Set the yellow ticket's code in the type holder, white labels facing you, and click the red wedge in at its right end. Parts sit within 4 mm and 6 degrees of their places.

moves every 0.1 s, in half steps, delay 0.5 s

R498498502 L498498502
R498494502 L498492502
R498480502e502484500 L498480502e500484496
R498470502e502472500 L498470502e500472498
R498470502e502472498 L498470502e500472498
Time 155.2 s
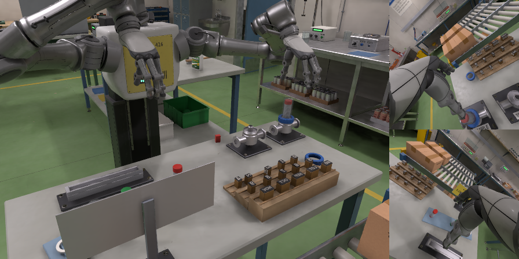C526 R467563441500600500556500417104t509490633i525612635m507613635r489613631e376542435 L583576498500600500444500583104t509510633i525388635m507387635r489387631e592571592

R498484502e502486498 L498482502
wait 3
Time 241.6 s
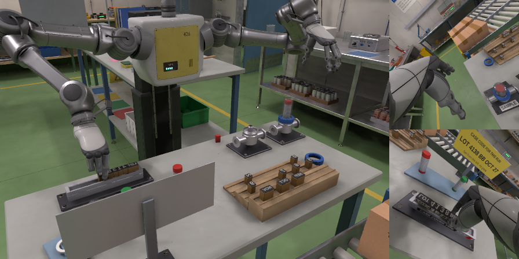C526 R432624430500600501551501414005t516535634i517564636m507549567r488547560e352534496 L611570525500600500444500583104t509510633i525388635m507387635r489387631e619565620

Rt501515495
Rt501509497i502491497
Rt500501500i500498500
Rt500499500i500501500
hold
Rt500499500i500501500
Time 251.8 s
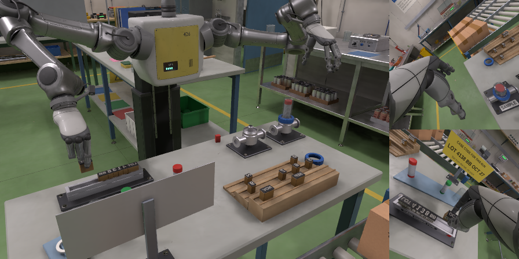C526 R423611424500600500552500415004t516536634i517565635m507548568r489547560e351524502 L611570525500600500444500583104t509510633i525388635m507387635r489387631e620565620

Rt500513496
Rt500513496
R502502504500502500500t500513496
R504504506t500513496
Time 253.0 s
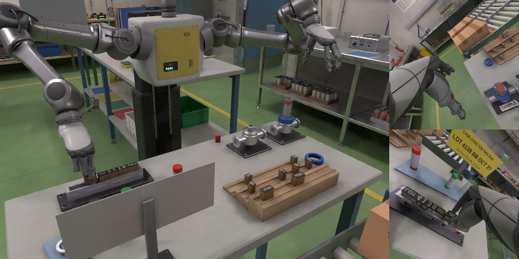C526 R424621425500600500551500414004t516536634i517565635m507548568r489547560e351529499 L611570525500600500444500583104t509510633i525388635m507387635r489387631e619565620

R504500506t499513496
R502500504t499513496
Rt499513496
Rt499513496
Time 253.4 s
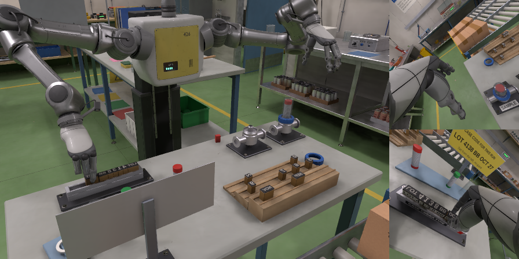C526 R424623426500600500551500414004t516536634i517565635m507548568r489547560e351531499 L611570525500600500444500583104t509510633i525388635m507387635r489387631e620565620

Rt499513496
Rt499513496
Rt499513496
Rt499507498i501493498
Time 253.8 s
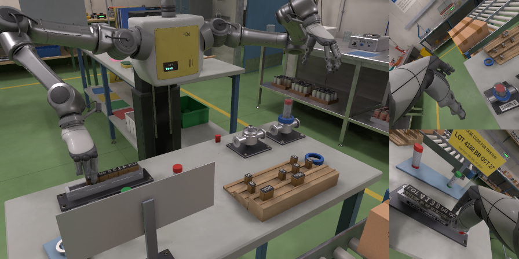C526 R425624426500600500551500414004t516536634i517565635m507548568r489547560e351531498 L611570525500600500444500583104t509510633i525388635m507387635r489387631e620565620

Rt500501500i500499500
Rt500499500i500501500
hold
Rt500499500i500501500
Ri500501500
Rt500497500i500503500
hold
Rm500500502r500499502
Rr500498505
R500488502i499501500m500499508r500499506
R500468504500502500500t500499500m500499505r500499506
R506444504500508500500m500499508r500499505
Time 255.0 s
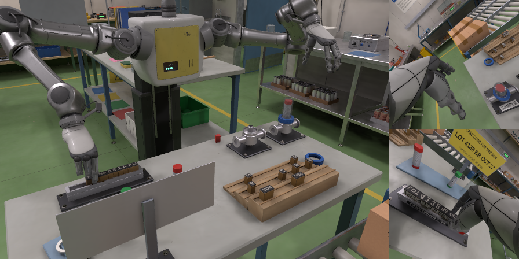C526 R425624426500600500551500414009t516533634i517568635m507548568r489547560e351532498 L611570525500600500444500583104t509510633i525388635m507387635r489387631e620565620

R522426505500518500500m500500506r500498504
R546430506500526500500r500499503
R573452508500532500500
R590476507500536500500e535570432
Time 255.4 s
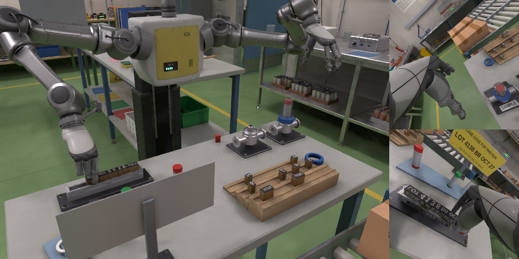C526 R425624426500600500551500414012t515531634i517570635m507548569r489545564e351531498 L611570525500600500444500583104t509510633i525388635m507387635r489387631e620565620

R598490507500536502500
R603496509500534502500
R601498511498534500500
R601498511498536500500
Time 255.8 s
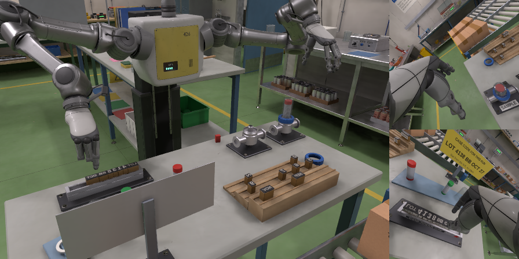C526 R428611427500600500543500410012t515530634i516571635m507547578r489544570e352528499 L611570525500600500444500583104t509510633i525388635m507387635r489387631e620565620

R599500509500536502500
R601500509500536502500e631554433
R601500509500536500500
R601498511500534500500e634526457
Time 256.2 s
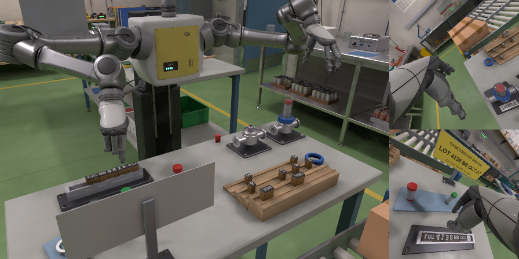C526 R451607428500600501514501401012t515530634i516571635m507547580r489544571e363544483 L611570525500600500444500583104t509510633i525388635m507387635r489387631e619565620

R599498511500534502500e632494465
R599498511498536502500e633462473
R599498509498536500500e635452483
R597496509500534500500e632446493
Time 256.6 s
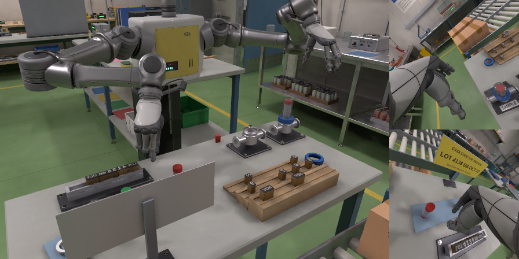C526 R470607429500600501490501401012t515530634i516571635m507547580r489544571e387559467 L611570525500600500444500583104t509510633i525388635m507387635r489387631e620565620

R597498509500534500500e633446507 Le500504498
R595498509498534498500e631448517
R595498509498536498500e638448531
R590508507500536500500e636460543
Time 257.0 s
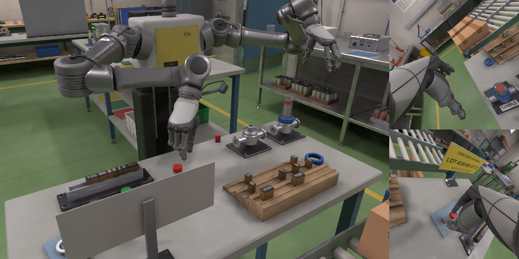C526 R492607431500600501463501407012t515530634i516571635m507547580r489544571e416558459 L611571525500600500444500583104t509510633i525388635m507387635r489387631e620565620

R584524508500534500500e635480553
R566540507498528498500e609502551
R532552502498518498500e566532531
R506552500500510498500e531538514
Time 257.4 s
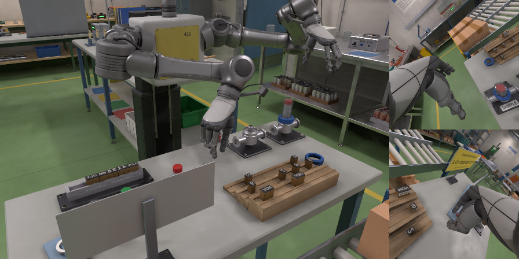C526 R515607432499600501440500420012t515530634i516571635m507547580r489544571e445546460 L611570525500600500444500583104t509510633i525388635m507387635r489387631e620565620

R496540500
R496522502
R496508502
hold
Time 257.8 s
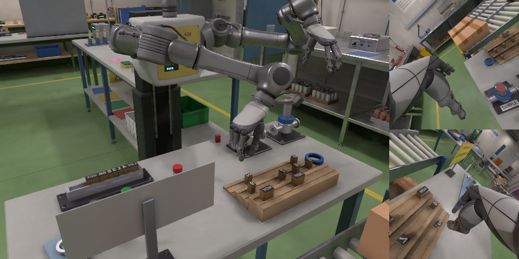C526 R536612434499600500419499441012t515530634i516571635m507547580r489544571e473541470 L612571525500600500444500583104t509510633i525388635m507387635r489387631e620565620

hold
hold
R494510498
R494520498
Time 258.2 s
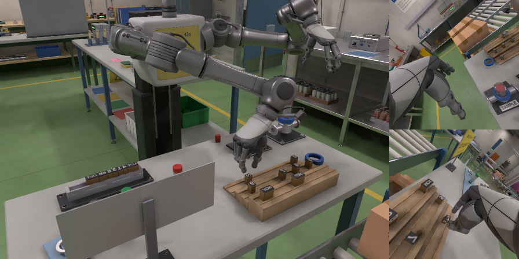C526 R537621434500600500416500445012t515530634i516571635m507547580r489544571e476546472 L611570525500600500444500583104t509510633i525388635m507387635r489387631e620565620

R494524498
R496520498
R496516500
R496510502
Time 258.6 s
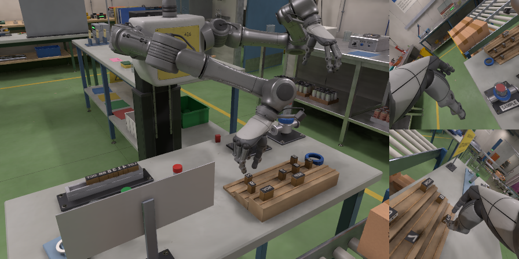C526 R537622434500600500417500445012t515530634i516571635m507547580r489544571e476546471 L611570525500600500444500583104t509510633i525388635m507387635r489387631e620565620

hold
hold
hold
R498498500t500503500i500497500
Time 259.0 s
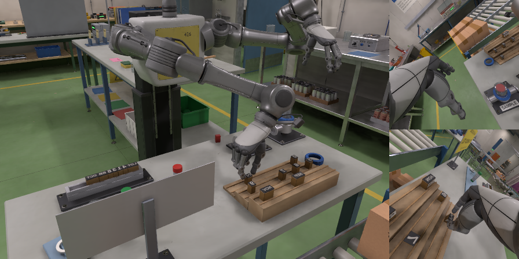C526 R537626433500600500417500445012t515530634i516571635m507547580r489544571e476550471 L611570525500600500444500583104t509510633i525388635m507387635r489387631e620565620

Rt501504500i501495500
Rt501504500
Rt501504500i501495500
Ri500495500
Rt500501499i500498499
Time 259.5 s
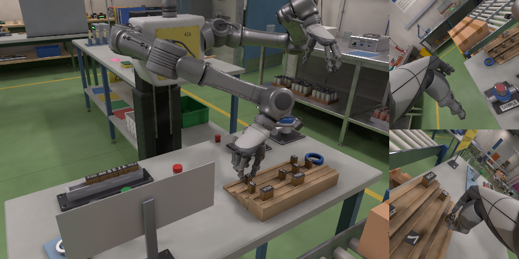C526 R537628433500600500417500445012t515530634i516571635m507547580r489544571e476551471 L611570525500600500444500583104t509510633i525388635m507387635r489387631e620565620

Rt501507498i501493497m500500499r500500499
Rt501513496i502489496m500500496r500500497
R496488502t501514496i502488496
R496466502t501513496i502488496r500500497
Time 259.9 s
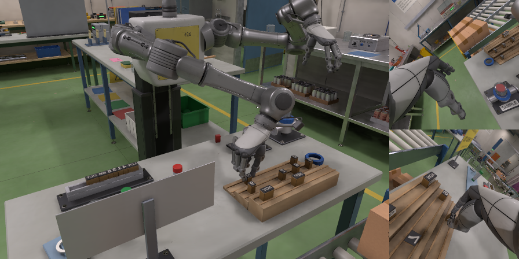C526 R537628433500600500417500445006t516534634i517566636m507547580r489544571e476551472 L611570525500600500444500583104t509510633i525388635m507387635r489387631e620565620

R494440500500496500500t501513496m500500497r500500497
R492418500500486500500t501513496m500500497r500500497
R476410499500476500500t501513496m500500497r500500497e459436484
R450416495500470500500t501512496m500500497r500501497e433430475
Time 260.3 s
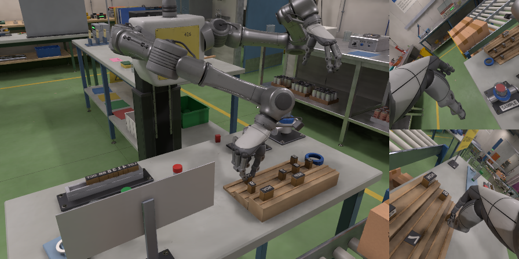C526 R537628433500600500417500445004t516535634i517565635m507547577r489544569e476551472 L611571525500600500444500583104t509510633i525388635m507387635r489387631e620565620

R423438492500468500500t501512496m500500497r500501497
R405468491502468500500t501512497m500500497r500501497
R395488489502466500500t501512497m500500497r500501498
R393496489502466500500t501512497m500501497r500501498
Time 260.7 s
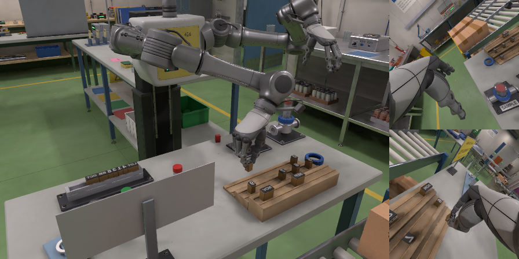C526 R537617433500600500419500441004t516536634i517565635m507547574r489544566e473543470 L611571525500600500444500583104t509510633i525388635m507387635r489387631e620565620

R395498489500466500500t501513496r500501499e379486490
R395500489500466500500t501513496r500501499e380488500
R393500489502468500500t501513496e376494508
R393500489502468502500t501512496e375498516
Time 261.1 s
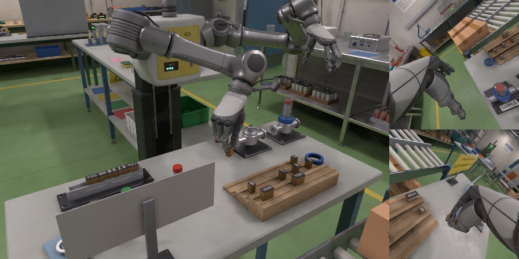C526 R519603432500600500439500421004t516535634i518565635m507547570r489545562e452530463 L611570525500600500444500583104t509510633i525388635m507387635r489387631e620565620

R393498489500466500500t501512496e375498526
R395500489500466500500t501512496e374498536
R395500489500466500500t501512496e378498546
R395498489500466500500t501512496
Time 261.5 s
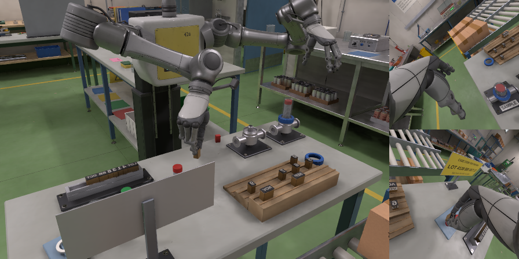C526 R496603429500600499462500408005t516536634i518565635m507548568r489546560e423527461 L611571525500600500444500583104t509510633i525388635m507387635r489387631e620565620

R395498491502468500500t501512496
R395500491502468500500t501512497
R395498489500466500500t501512497
R395498489500466498500t501512497
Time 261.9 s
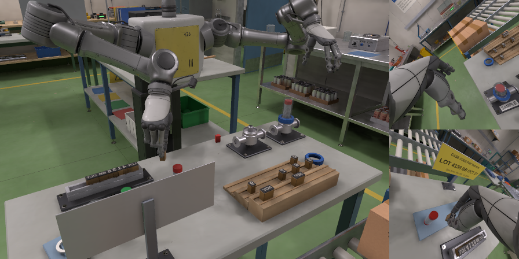C526 R473603427500600500487500401005t516536634i518565635m507548568r489546560e395526467 L611570525500600500444500583104t509510633i525388635m507387635r489387631e620565620

R395498491500466498500t501513496
R395500491500466500500t501513496
R403512491500468500500t501513496
R418534494500470500500t501512496
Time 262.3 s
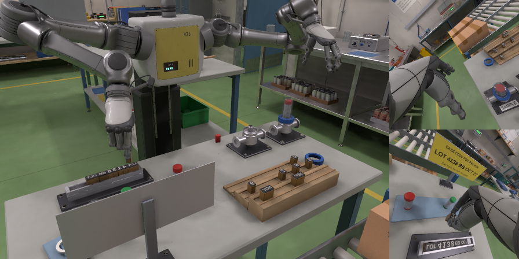C526 R450603424500600500513500401005t516536634i518565635m507548568r489546560e370526482 L611570525500600500444500583104t509510633i525388635m507387635r489387631e620565620

R442550499500476500500t501512496
R476558503500486500500t501512496
R498550504t501512496
R504534506t501512496
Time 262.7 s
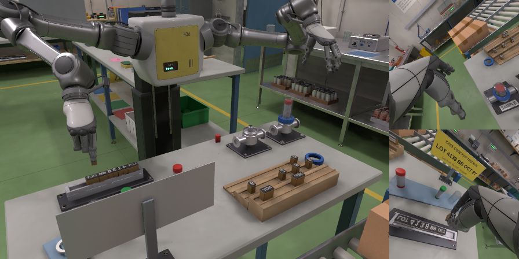C526 R427604422500600500538500407005t516536634i518565635m507548568r489546560e353525499 L611570525500600500444500583104t509510633i525388635m507387635r489387631e620565620

R504518506t501512496
R500506504498500500500t501512497
Rt501512497
Rt501512497
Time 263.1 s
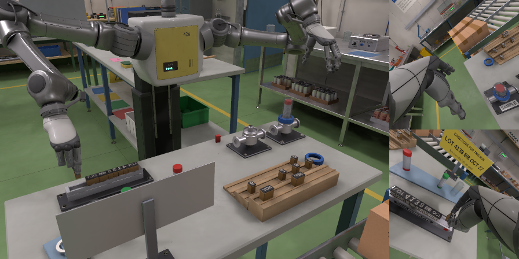C526 R417615421500600501551500414005t516536634i518565635m507548568r489546560e350525503 L611570525500600500444500583104t509510633i525388635m507387635r489387631e620565620

Rt501513496
Rt501513496
R502498504t501513496
R504496504t501513496
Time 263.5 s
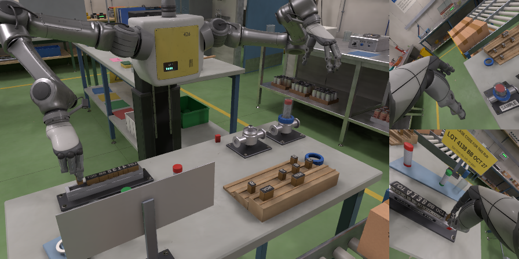C526 R417619422500600500551500414005t516536634i518565635m507548568r489546560e351526501 L611570525500600500444500583104t509510633i525388635m507387635r489387631e620565620

R504496504t501513496
Rt501513496
Rt501513496
Rt501513496
Rt501513496
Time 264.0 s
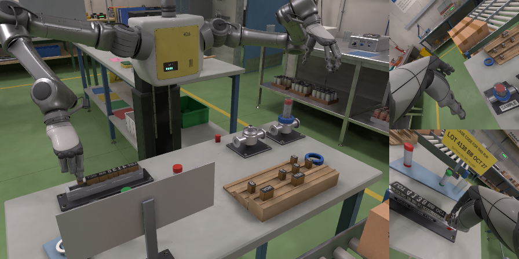C526 R418619422500600500551500414005t516536634i518565635m507548568r489546560e351526501 L611570525500600500444500583104t509510633i525388635m507387635r489387631e620565620

R500502504500502500500t501513496
R502506506498504500500t501513496
R504506506t501513496
R504506506t501513496
R504508506500500498500t501513496
R502508504t501513496
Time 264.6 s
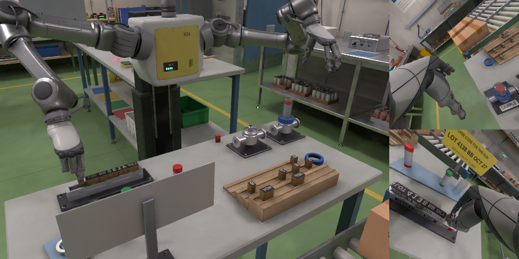C526 R418619422500600500551500414005t516536634i518565635m507548568r489546560e351526501 L611570525500600500444500583104t509510633i525388635m507387635r489387631e620565620

R500508502t501513496
R500508504t501513496
R502506504t501513496
R504504506t501513496
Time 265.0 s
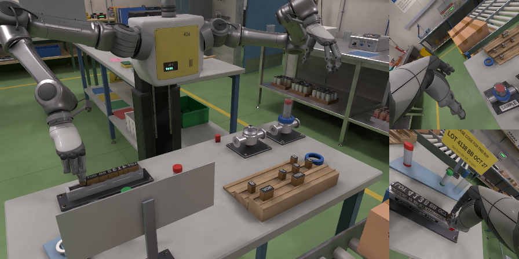C526 R419620422500600499550499413005t516536634i518565635m507548568r489546560e351527500 L611570525500600500444500583104t509510633i525388635m507387635r489387631e620565620

hold
R502500504
Rt501512496
Rt501513496
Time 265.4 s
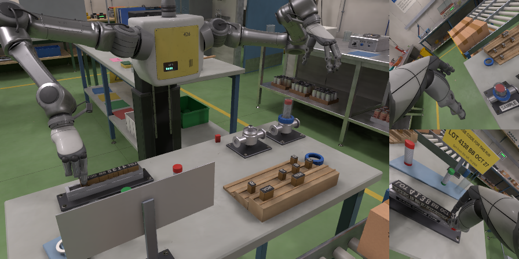C526 R419623423501600499550499413005t516536634i518565635m507548568r489546560e352527499 L611570525500600500444500583104t509510633i525388635m507387635r489387631e620565620

Rt501512496
Rt501512496
Rt501511497i501489497
Rt500505499i500495499
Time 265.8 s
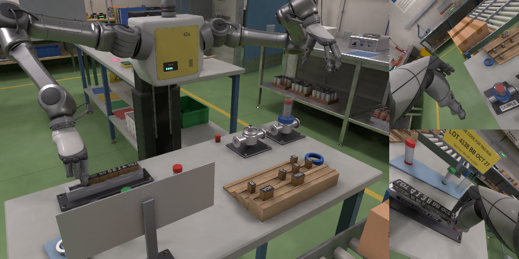C526 R419624423501600499550499413004t516536634i517565635m507548568r489546560e352528499 L611570525500600500444500583104t509510633i525388635m507387635r489387631e620565620

Rt500500501i501500500
R502498504t500499500i501500500
Ri500501500
Rt500499499
Rt500498499i500502499
Rt500497500i500503499
hold
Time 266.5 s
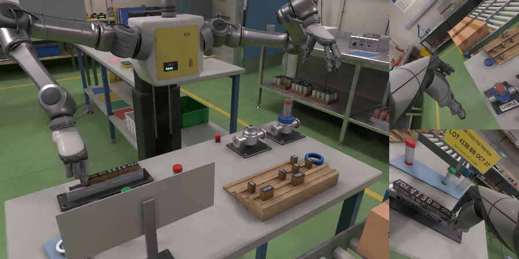C526 R420624423501600499550499413006t516535634i517566635m507548568r489546560e352528499 L611570525500600500444500583104t509510633i525388635m507387635r489387631e620565620

Rm500499505r500498504
Ri499501501m500499506r500499506
R500480502m500500506r500499506
R500458502t500499500m500500503r500499506
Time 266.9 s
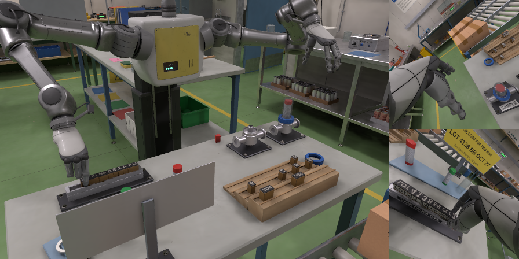C526 R420624423501600499550499413009t516533633i517568635m507548568r489546560e352528499 L611570525500600500444500583104t509510633i525388635m507387635r489387631e620565620

R514436503m499500502r500499505
R536422506m499500502r500499504
R565436509m500500502
R593462509m500500502
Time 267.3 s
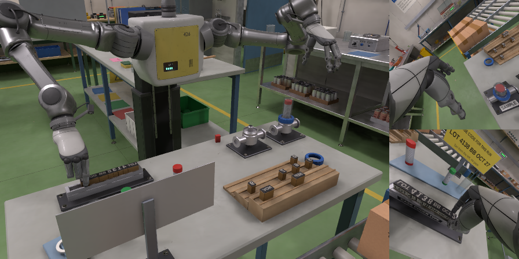C526 R420624423501600499550499413012t515531634i517571635m507547572r489545565e352528499 L611570525500600500444500583104t509510633i525388635m507387635r489387631e620565620

R606484507m500500502e553500435
R611494508500498500500m500500502e561502431
R611496508m500500502
R609500513m500500502
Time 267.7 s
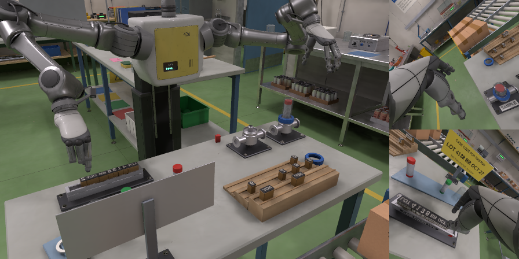C526 R423611424501600499550498413012t515530634i516571636m507547575r489544570e351525502 L611570525500600500444500583104t509510633i525388635m507387635r489387631e620565620

R609496511m500500502
R609498511500498500500m500500502
R609498511e591504441
R609498509e593500447
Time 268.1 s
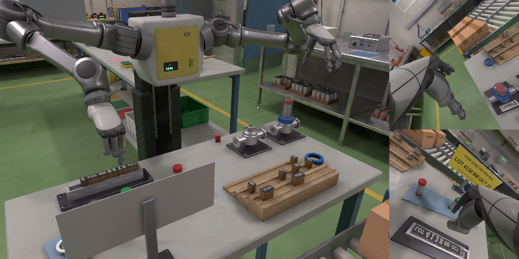C526 R446606425501600499550499414012t515530634i516571636m507547577r489544571e360526491 L611570525500600500444500583104t509510633i525388635m507387635r489387631e619565620

R609498511
R609498511
R609498511500498500500
R609496511
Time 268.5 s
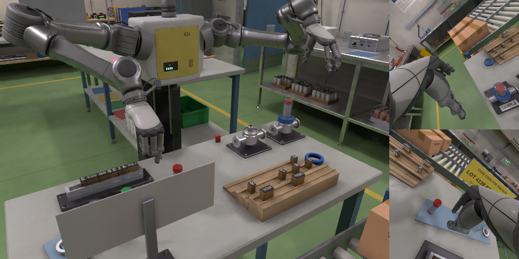C526 R473607427500600500551500414012t515530634i516571636m507547580r489544571e376528477 L611570525500600500444500583104t509510633i525388635m507387635r489387631e620565620

R609498511e607508477
R609498509e609504484
R607496509e608508491
R607496511e606512497
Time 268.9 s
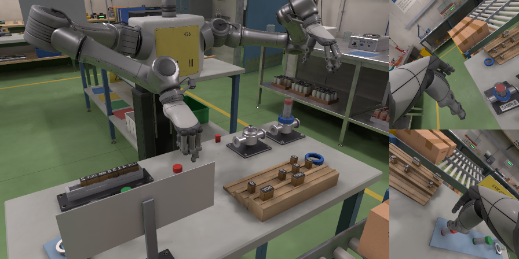C526 R494607428500600500551500414012t515530634i516571636m507547580r489544571e396529466 L611570525500600500444500583104t509510633i525388635m507387635r489387631e620565620

R607498509e608514503
R607498509498498500500e609518509
R605502509e607522515
R601508509e605526521
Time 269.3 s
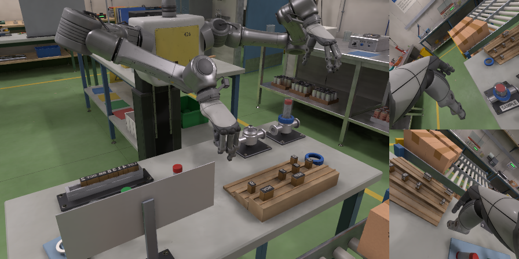C526 R522607430500600500552501415012t515530634i516571636m507547580r489544571e419530461 L611570525500600500444500583104t509510633i525388635m507387635r489387631e620565620

R580524506e583534520
R548540504e555542513
R520542499e528538507
R502534498e516526503
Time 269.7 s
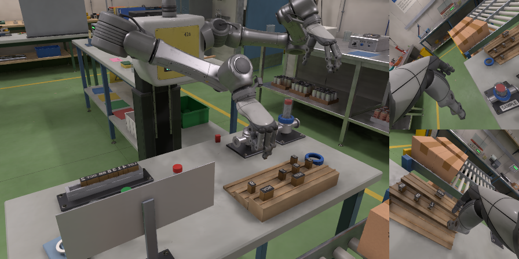C526 R546607432499600500553501415012t515530634i516571636m507547580r489544571e443532461 L611570525500600500444500583104t509510633i525388635m507387635r489387631e620565620

R496518500500498498500
hold
hold
hold
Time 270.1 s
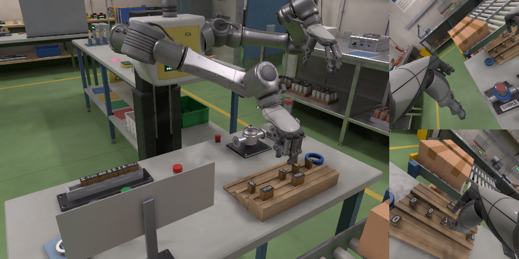C526 R562612433499600500553501415012t515530634i516571636m507547580r489544571e461538465 L612571525500600500444500583104t509510633i525388635m507387635r489387631e620565620

hold
hold
hold
R494500498
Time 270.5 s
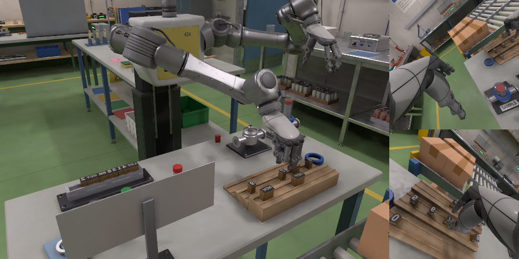C526 R562617433500600500553500415012t515530634i516571636m507547580r489544571e462541465 L611570525500600500444500583104t509510633i525388635m507387635r489387631e620565620

R492500498
R494498500
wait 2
R498510502
R498520500
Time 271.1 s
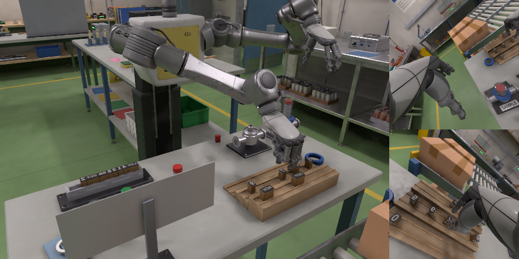C526 R562617432500600500553500415012t515530634i516571636m507547580r489544571e462541465 L611570525500600500444500583104t509510633i525388635m507387635r489387631e620565620

R496524500
R496520500
R496514500
R496508500
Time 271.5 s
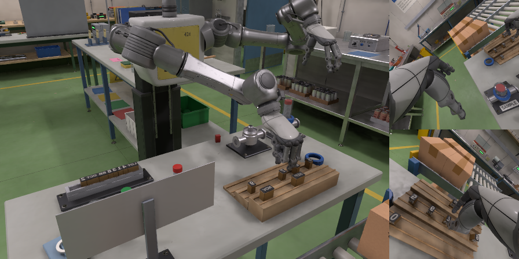C526 R562617432500600500553500415012t515530634i516571636m507547580r489544571e461541465 L611570525500600500444500583104t509510633i525388635m507387635r489387631e620565620

R496504502
hold
hold
hold
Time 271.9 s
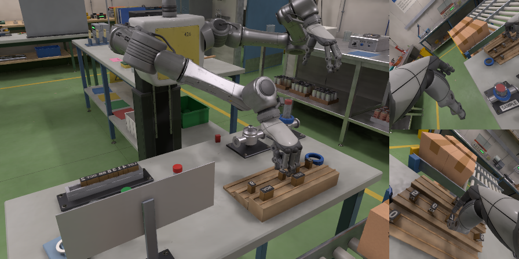C526 R562623432500600500553500415012t515530634i516571636m507547580r489544571e462545465 L611571525500600500444500583104t509510633i525388635m507387635r489387631e620565620

Rt500502501i500496500
Rt500504501i500494500
Rt501504500
Rt501506500i501494500
Rt500502500i500497500
Rt500506498i501493498m500500499
